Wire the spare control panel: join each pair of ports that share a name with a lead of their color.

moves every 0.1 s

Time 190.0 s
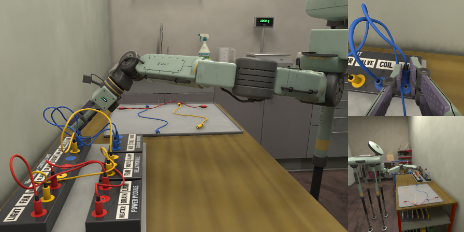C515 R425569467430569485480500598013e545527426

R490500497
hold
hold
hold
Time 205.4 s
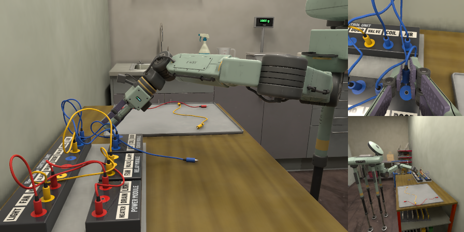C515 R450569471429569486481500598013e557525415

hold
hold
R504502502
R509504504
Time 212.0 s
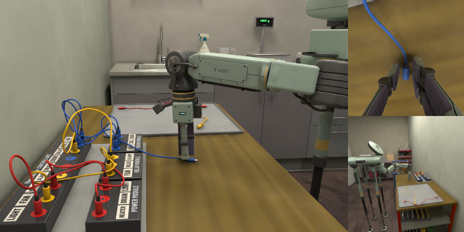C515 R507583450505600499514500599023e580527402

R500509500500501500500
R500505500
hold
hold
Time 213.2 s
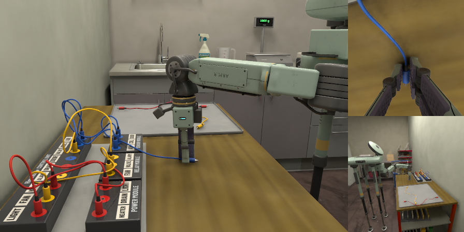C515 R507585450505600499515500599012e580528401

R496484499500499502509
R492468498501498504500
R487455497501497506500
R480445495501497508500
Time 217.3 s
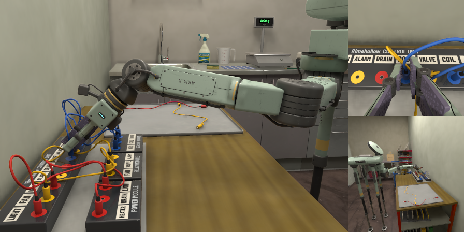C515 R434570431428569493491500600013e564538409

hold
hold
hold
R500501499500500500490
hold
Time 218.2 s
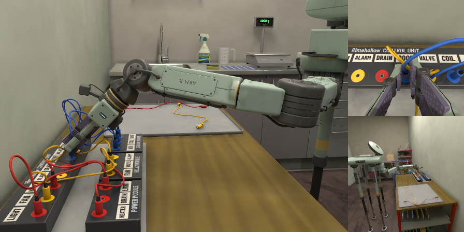C515 R434570431428569494491499600012e564538408

R499501499499500499500
R497501499500500497500
R496505499500500497500
R497510499
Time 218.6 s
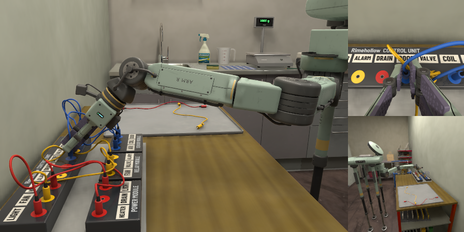C515 R433570431430571494491500600012e562537409

R499518500
R499528499
R499530499
hold
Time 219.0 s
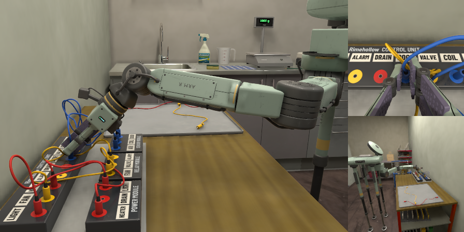C515 R434572431428569494491500600012e563539409

R499526499
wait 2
R499514499
R499504499500499496511
R499501499
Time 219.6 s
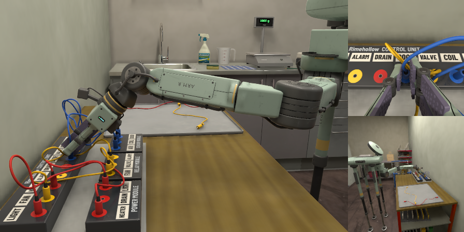C515 R434572431429570494491500600014e563538409

R499500499500500498500
hold
R499501502
R503496502
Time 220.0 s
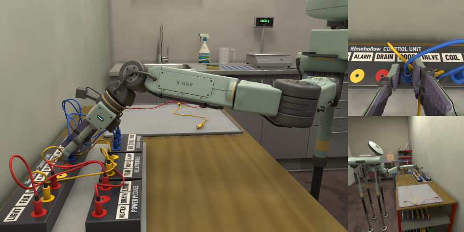C515 R433572430430571494491500600023e563538409

R509488503
R519474503
R528463504
R535457508500500499500
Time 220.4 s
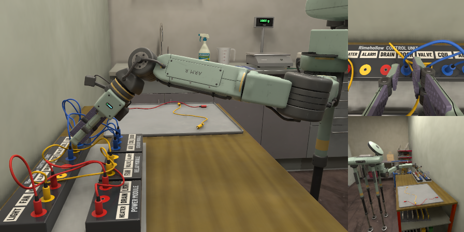C515 R441562431430571493491500600023e568533406

R540457514500500497500
R543467526501500495500
R545478536501499493500
R544490544501499491500
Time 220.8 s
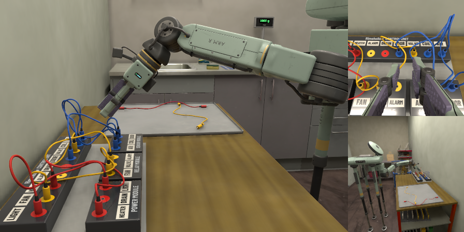C515 R459548441434575493490500599023e577522404

R544498548501499489500
R543502549502499489500
R543502551502499489500
R543501552502500489500
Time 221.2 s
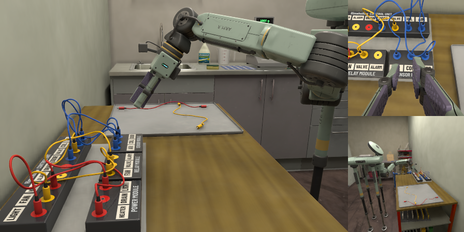C515 R477548461446584494488500599023e577514407

R542501552501500489500
R540502553502499489500e476497514
R538503554502499490500e468503517
R535504557502499490500e467496522
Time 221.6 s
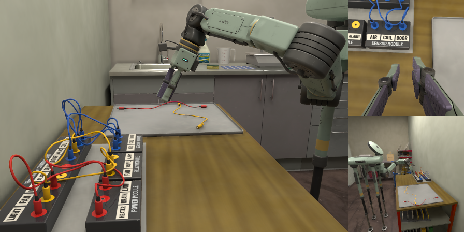C515 R494548483458591495487500599023e569511412

R531503557501499490500e468486528
R528504559501500491500e466486533
R524506561502500492500e458500537
R520507563502499492500e456504542
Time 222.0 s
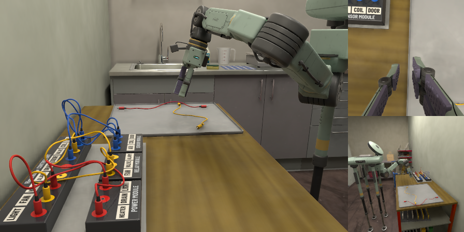C515 R507550507470595495487500599023e554507426

R516507562502499493500e462499546
R515506563501500493500e467493550
R515507563501500494500e471493552
R514507564502499494500e474496555
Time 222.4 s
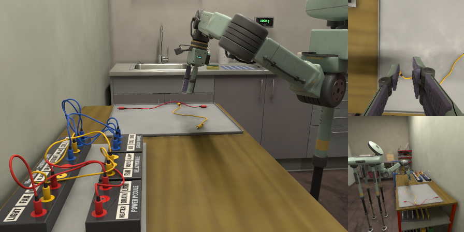C515 R513553533480598496486501599023e540505447

R514507563502499494500e477500555
R514507563502500494500
R513507563502500494500
R513507563502499494500
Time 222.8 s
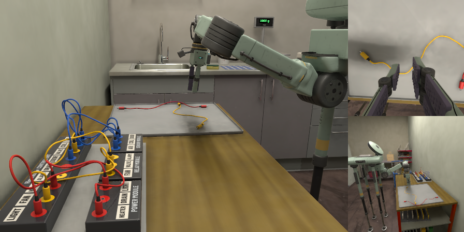C515 R520556560489599497485501599023e531505472

R513507562502499494500
R513507562502500494500
R513509563502500494500
R513515560502500495500
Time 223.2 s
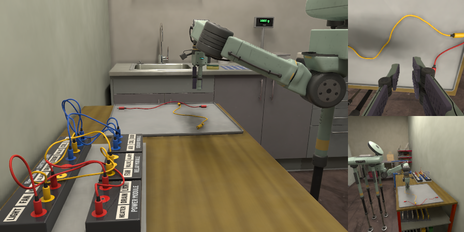C515 R526559586499600499484501599023e530508498

R511522555502499495500
R508532543502499496500
R504538527502500498500
R501533513
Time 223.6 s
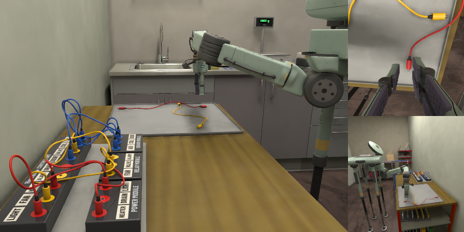C515 R530571605505600500483501599023e532517515

R499523504
R500511500
hold
R499500500
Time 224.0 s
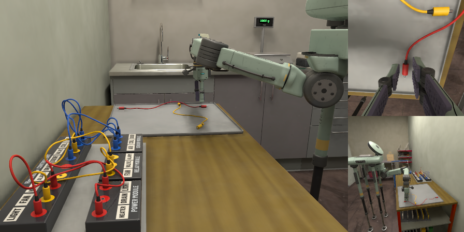C515 R530577606504600501483500599023e531520515

hold
R499501500
R500504500500502500500
R501509500500504500500
R501513500500505500500e498509500
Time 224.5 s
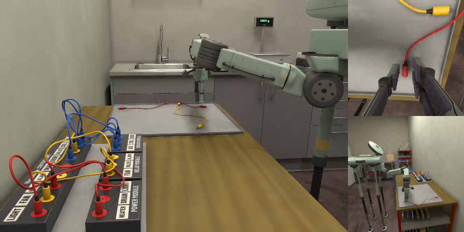C515 R530579606504600501486500599023e531520515

R501514500500504500500e497512499
R501512500500503500500e498509500
R501509500
R501506499
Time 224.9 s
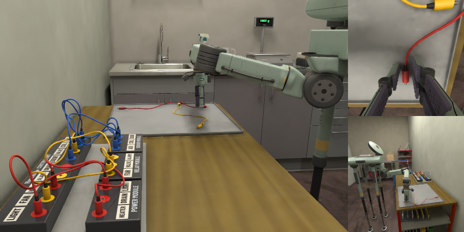C515 R531584606504600500490500600023e530524515

R500502500
hold
R500500500500500500489
hold
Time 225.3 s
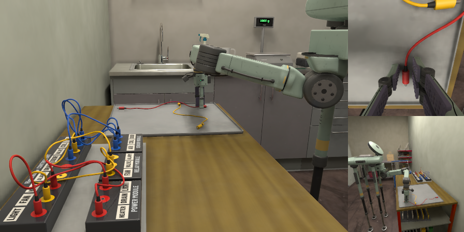C515 R531585606504600500490500600023e530524515

hold
hold
hold
R500500500500500500497
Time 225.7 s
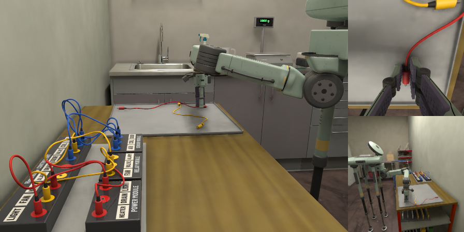C515 R531585606504600500490500600013e530524515

hold
R500500500500500500496
R500500500500500500509
hold
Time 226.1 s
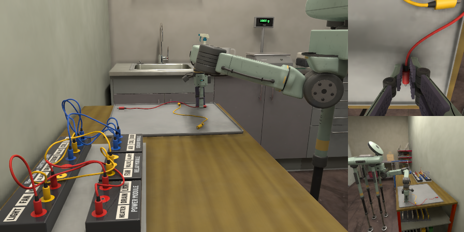C515 R531585606504600500490500600012e530524515

R500500500500500500490
R500500500500500500509
hold
hold
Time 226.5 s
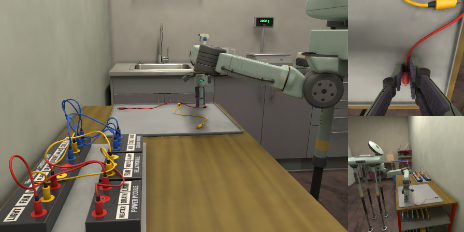C515 R531585606504600500490500600012e530524515

hold
hold
R498492501500500501500
R495483501500500502500
R492467501499501505500
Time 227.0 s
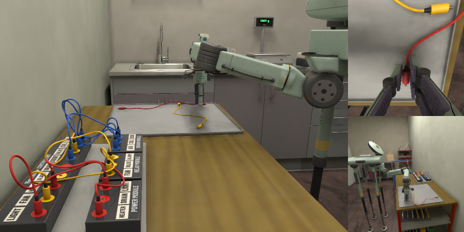C515 R529580606502600500490500600012e530522515

R488454500499502508500
R485442501499505511500
R484438501499509513500
R483436502500512514500
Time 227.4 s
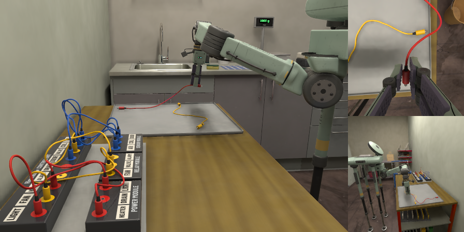C515 R523556607486599500500500600012e535510517

R482436502500513515500
R483437502501514515500e511480501
R483435502502515515500e508484500
R482437502502514514500e507488499
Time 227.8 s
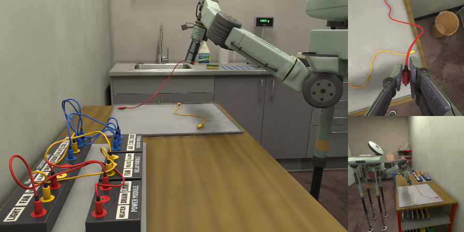C515 R516529607467594507521500598012e540500517

R482436502503514514500e509485498
R483436502504515514500e507488498
R483436502505515514500e505491498
R482438503506514514500e505492498
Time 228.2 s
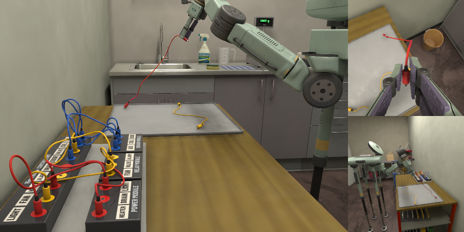C515 R509501608452585522541500591012e543495517

R482436502507514514500e505493499
R485440498507514513500e502496497
R487447491507512512500e498497490
R491459478506509510500e491498475
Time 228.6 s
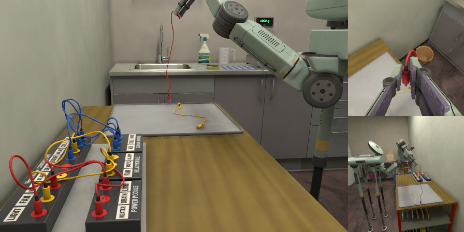C515 R503477606444573539557500582012e545492515

R497476464505505507500
R503494451503501503500
R508507442501498500500
R511514437500496500500
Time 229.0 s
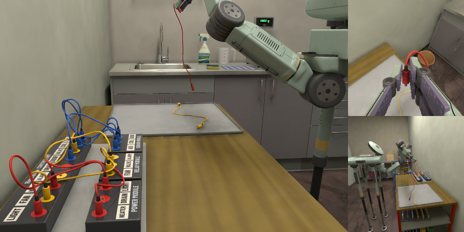C515 R505475585441568543558500581012e538494495

R512516435499495499500
R511516435499495498500
R511516435499495498500
R511515436499495499500e505511443
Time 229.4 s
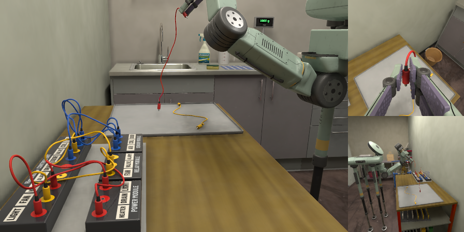C515 R509481557438568539553500585012e534500471

R512515436499495499500e516504435
R512515435499495498500e523504433
R512515434500495498500e530506434
R510513435500496498500e533509438
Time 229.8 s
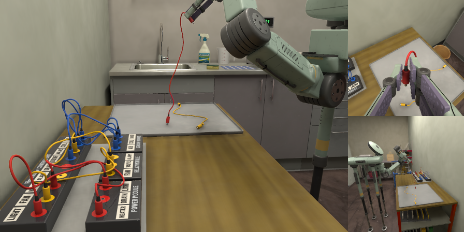C515 R514487530435568534547500588012e542503444

R510511434500495498500e541509438
R510509435499495498500e546508444
R509507435499495499500e548512449
R508504434500495499500e553513453
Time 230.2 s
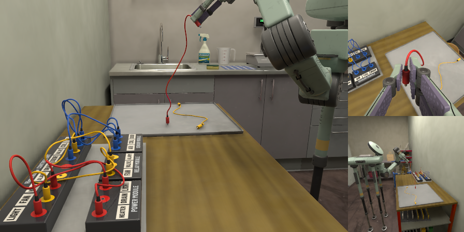C515 R517490503434569530541500591012e560507420

R508502433500495499500e553514459
R507501434499495499500e554513466
R507500435499495499500e555512472
R506500435500495499500e553512478
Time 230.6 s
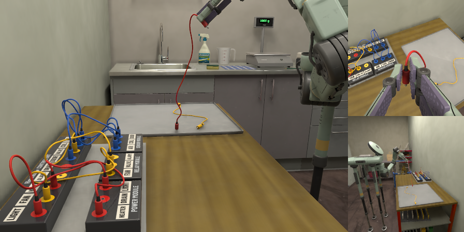C515 R520490475433570525535500594012e583513404

R507500433500495499500e554511482
R507501433500495499500e546514486
R507501436499495499500e541511491
R506505435499495499500e540512493
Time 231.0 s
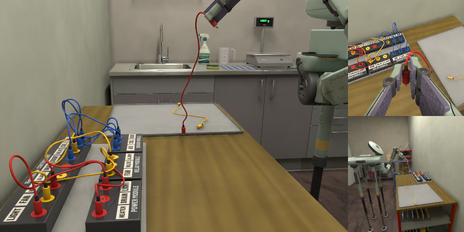C515 R523491447432570520528500596012e603519398

R506510436499494500500
R506517437500494500500
R505524440500494499500e532520497
R504530440500494499500e534519499
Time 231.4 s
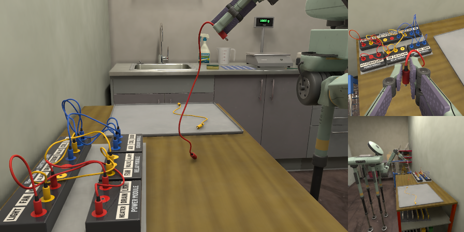C515 R525499420431571515521499598012e616527395

R502533443499494499500e524524499
R493537446499494500500e510528498
R482539452499494500500e501526498
R471539461499494500500e490523497
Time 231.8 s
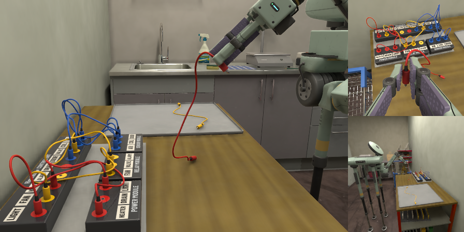C515 R521515398430571509513500599012e623538395

R461540468500494500500
R452538477500494501500
R447538481499494501500
R445536485499495501500
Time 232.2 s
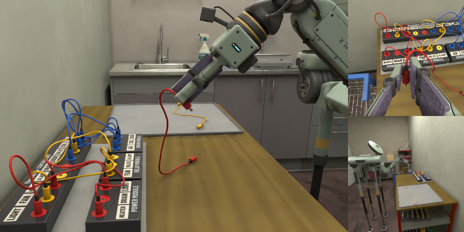C515 R501531388430571504505500600012e614546394

R446536486499495501500
R449539488500494501500
R454543489500494502500
R460547492499494502500
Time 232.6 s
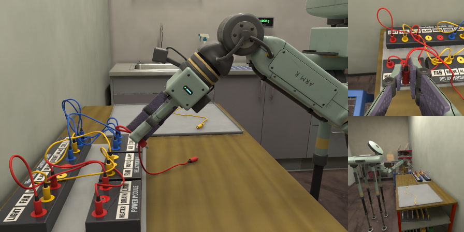C515 R481548383429570499498500600012e602551395

R466547495499495502500
R470545498500495501500
R472539499500496501500
R470527499
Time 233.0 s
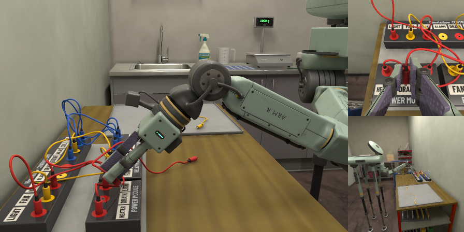C515 R469566381429570494491500600012e595559397

R468514498500499501500
R471504499
R478501501
R487499501
